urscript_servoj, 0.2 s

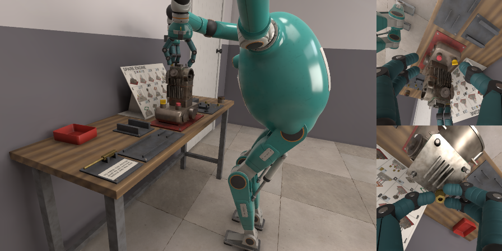R joints 118 17 -66 72 92 -99 -53, 463 126 975, 0 0 -100, -69 72 0, 11, tips 0 -14 129, 12 13 131, -12 14 131. L joints 93 125 -61 136 123 -72 -121, 327 326 1003, 11 -24 -97, 91 42 0, 63, tips 0 41 145, 12 -39 147, -12 -39 147. Torso joints 419. Base. Camera -89 1158 1063, 38 -86 -33, -91 -42 4
servoj([2.0595, 0.2975, -1.1523, 1.2605, 1.6132, -1.7292, -0.9208]) # right
rq_move(233) # right
set_thumb([0.000, -0.014, 0.129]) # right
set_index([0.012, 0.013, 0.131]) # right
set_middle([-0.012, 0.014, 0.131]) # right
servoj([1.6250, 2.1743, -1.0681, 2.3654, 2.1382, -1.2505, -2.1036]) # left
rq_move(128) # left
set_thumb([0.000, 0.041, 0.145]) # left
set_index([0.012, -0.039, 0.147]) # left
set_middle([-0.012, -0.039, 0.147]) # left
set_torso([0.419])
set_base([0.000, 0.000, 0.0000])

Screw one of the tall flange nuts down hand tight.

servoj([2.0603, 0.2978, -1.1573, 1.2501, 1.6149, -1.7264, -1.4606]) # right
set_index([0.012, 0.013, 0.130]) # right
servoj([1.6231, 2.1724, -1.0694, 2.3662, 2.1361, -1.2491, -2.1023]) # left
rq_move(127) # left
set_index([0.012, -0.040, 0.147]) # left
